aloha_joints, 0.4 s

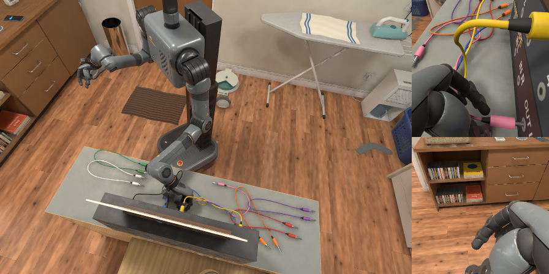R joints -6 21 -19 135 -14 -96 104, 483 -255 169, 46 30 -83, 32 -93 -16, 11, tips 17 27 124, 25 65 125, 6 44 75, -13 40 67. L joints -4 11 19 99 -26 -99 147, 360 579 39, 39 41 -83, 90 -38 23, 4, tips 15 -32 123, 25 -61 124, 6 -45 64, -14 -43 57. Torso joints 714. Base. Camera 456 823 1076, -32 -41 -85, -83 55 5
[-0.076, 0.192, 0.338, 1.733, -0.448, -1.735, 2.557, 0.04, 0.015, -0.032, 0.123, 0.025, -0.061, 0.124, 0.006, -0.045, 0.064, -0.014, -0.043, 0.057, -0.107, 0.364, -0.339, 2.348, -0.253, -1.674, 1.817, 0.12, 0.017, 0.027, 0.124, 0.025, 0.065, 0.125, 0.006, 0.044, 0.075, -0.013, 0.040, 0.067, 0.714, 0.000, 0.000, 0.000]

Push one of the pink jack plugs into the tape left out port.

[-0.094, 0.196, 0.330, 1.747, -0.432, -1.727, 2.572, 0.04, 0.017, -0.032, 0.124, 0.025, -0.061, 0.124, 0.006, -0.043, 0.073, -0.013, -0.040, 0.066, -0.108, 0.364, -0.339, 2.347, -0.253, -1.672, 1.817, 0.12, 0.017, 0.026, 0.124, 0.025, 0.065, 0.125, 0.006, 0.044, 0.074, -0.013, 0.040, 0.067, 0.715, 0.000, 0.000, 0.000]
